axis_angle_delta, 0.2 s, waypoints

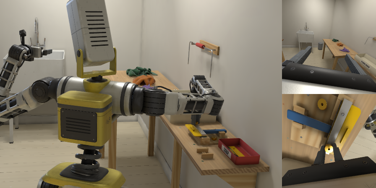R 546 -326 885, 0 0 -100, -87 50 0, 24. L 372 442 1212, 99 10 -7, 10 -99 -6, 110. Base. Camera -1228 -519 1495, 93 25 -26, 27 -96 4

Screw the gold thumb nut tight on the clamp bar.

right position: 0.0 0.0 0.0; rotation: 0.00 0.00 -1.00 23.5; gripper: 3.5
left position: 0.0 0.0 0.0
base: 0.0 0.0 0.0
